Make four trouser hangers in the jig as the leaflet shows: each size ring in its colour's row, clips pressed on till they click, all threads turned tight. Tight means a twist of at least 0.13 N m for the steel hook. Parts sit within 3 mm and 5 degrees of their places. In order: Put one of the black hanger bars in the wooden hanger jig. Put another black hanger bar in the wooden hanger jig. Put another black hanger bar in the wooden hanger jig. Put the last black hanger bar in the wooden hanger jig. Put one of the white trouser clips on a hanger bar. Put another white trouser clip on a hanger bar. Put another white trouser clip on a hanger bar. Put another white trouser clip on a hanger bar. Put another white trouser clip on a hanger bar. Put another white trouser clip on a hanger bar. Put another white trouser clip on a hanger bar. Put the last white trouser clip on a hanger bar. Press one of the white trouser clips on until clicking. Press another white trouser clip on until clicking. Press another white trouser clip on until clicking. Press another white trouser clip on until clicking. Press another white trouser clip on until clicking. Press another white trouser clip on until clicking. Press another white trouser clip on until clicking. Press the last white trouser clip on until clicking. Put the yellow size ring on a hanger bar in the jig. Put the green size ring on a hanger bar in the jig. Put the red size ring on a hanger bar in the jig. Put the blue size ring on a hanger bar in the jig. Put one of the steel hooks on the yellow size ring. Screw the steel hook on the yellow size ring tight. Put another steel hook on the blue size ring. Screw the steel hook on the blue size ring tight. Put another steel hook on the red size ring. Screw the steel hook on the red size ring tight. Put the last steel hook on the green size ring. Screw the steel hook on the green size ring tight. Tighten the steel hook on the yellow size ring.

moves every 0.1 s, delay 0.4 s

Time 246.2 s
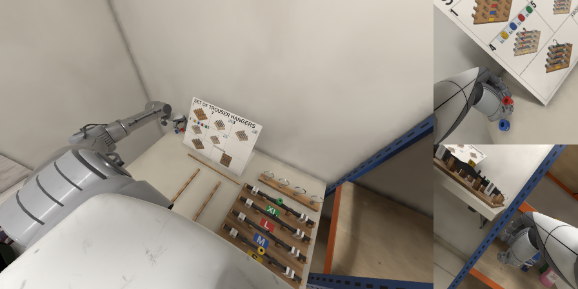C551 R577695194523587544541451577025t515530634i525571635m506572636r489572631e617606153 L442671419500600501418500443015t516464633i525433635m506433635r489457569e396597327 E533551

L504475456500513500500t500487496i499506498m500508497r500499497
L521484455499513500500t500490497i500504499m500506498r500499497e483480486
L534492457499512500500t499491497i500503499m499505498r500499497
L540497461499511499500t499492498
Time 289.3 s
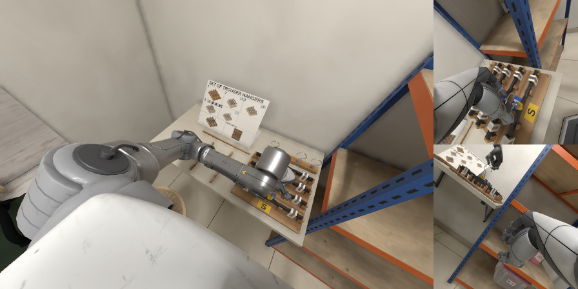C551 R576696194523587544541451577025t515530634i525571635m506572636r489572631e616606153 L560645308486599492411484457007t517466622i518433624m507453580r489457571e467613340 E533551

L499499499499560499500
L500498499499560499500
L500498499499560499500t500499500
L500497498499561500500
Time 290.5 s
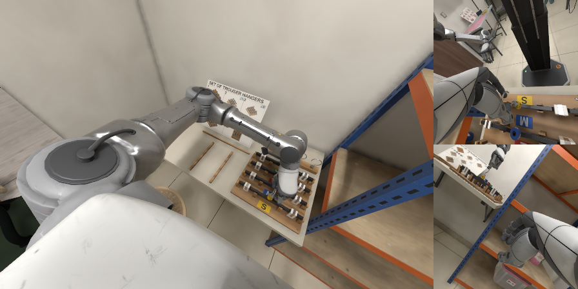C551 R576695194523587544541451577025t515530634i525571635m506572636r489572631e616606153 L561648307502599516510484598006t517466622i518433624m507453580r489457571e485578356 E533551

L498499500501549501500e526486488
L498499499500536501500
L498498500500519500500
hold
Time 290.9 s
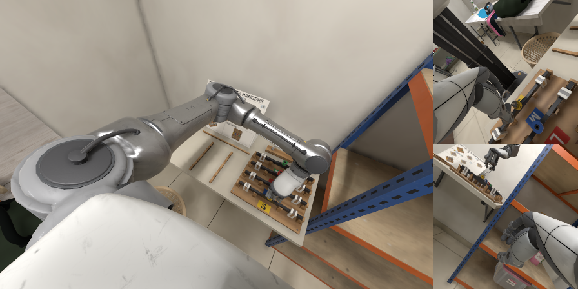C551 R576695194523587544541451577025t515530634i525571635m506572636r489572631e616606153 L560648307513599508583485554006t517465622i518433624m507453580r489457571e501572351 E533551

L498499500501501500500t500501500
hold
hold
Li500500499
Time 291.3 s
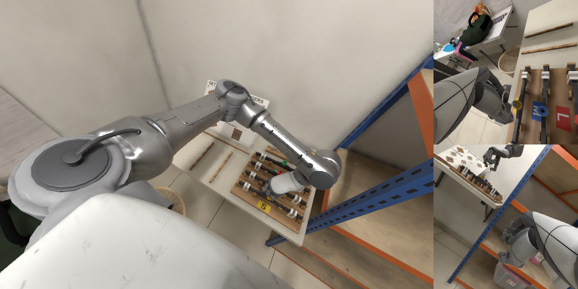C551 R576696194523587544541450576025t515530634i525571635m506572636r489572631e616607153 L560648307515599502598485514006t517465622i518433624m507453580r489457571e508568348 E533551

L498498500500494500500
L498495500500483500500
L499491500500468500500
L500488499500453500500e480501512
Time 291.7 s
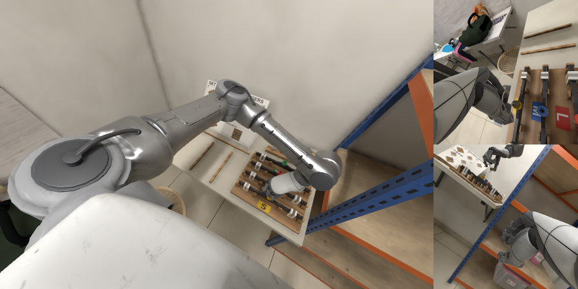C551 R576695194523587544541451577025t515530634i525571635m506572636r489572631e616607153 L560648307515599502598485513007t517465622i518433624m507453580r489457571e509568347 E533551

L500487500500443499500e472500516
L500488500500440499500i500500501e466502517
L500491500499440499500e463504516
L500495500499439499500
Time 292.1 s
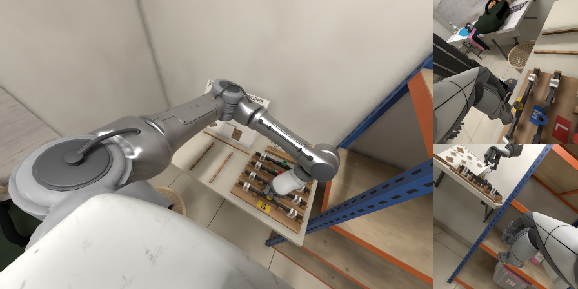C551 R576695194523587544541450577025t515530634i525571635m506572636r489572631e616607153 L560646307513599507588485545007t517466622i518433623m507453580r489457571e506569349 E533551

L499498501499439499500
L499499501499440499500
L499500501500439499500
L499500501500439499500
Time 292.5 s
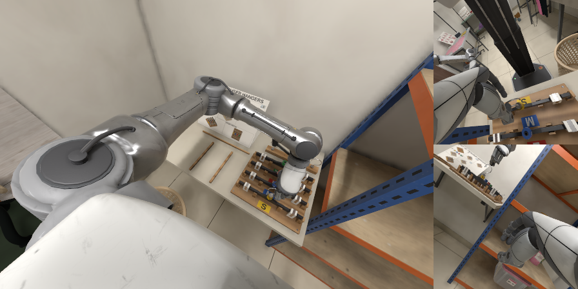C551 R576695194523587544541450577025t515530634i525571635m506572636r489572631e616607153 L561642307503599516521484596007t517466622i518433624m507453580r489457571e493569356 E533551

L499499500500440498500e469541492
L499499500500440498500
L498500500501439499500
L498502501501439499500
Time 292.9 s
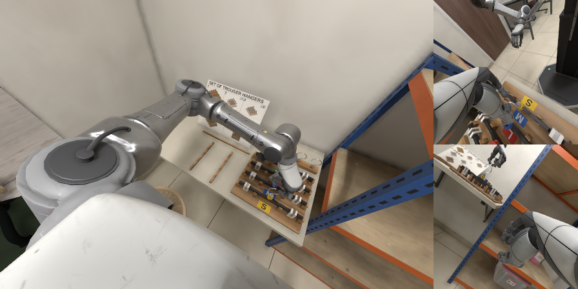C551 R576695194523587544541451577025t515530634i525571635m506572636r489572631e616606153 L560642308489599512438483576007t517466622i518433624m507453580r489457571e476573360 E533551

L498508500501445499500
L499516500502457499500
L499518499502477500500
L499511499501504500500
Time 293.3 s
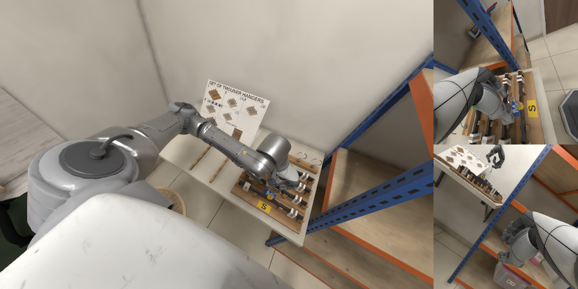C551 R576695194523587544541451577025t515530634i525571635m506572636r489572631e616606153 L560641307484599499401484500007t517466622i518433624m507453580r489457571e467591354 E533551

L499503499501529500500
L499499500501547500500e491462526
L499499499500557500500
L499499499499561499500
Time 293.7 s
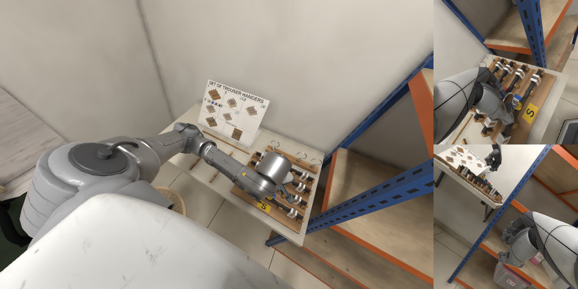C551 R576695194523587544541451577025t515530634i525571635m506572636r489572631e616606153 L560648307486599492413484453007t517466622i518433624m507453580r489457571e469608344 E533551

L499498499498561499500
L499498499498561500500i500501499
L500498499499561500500t500499500
L499497499499560500500e541468499
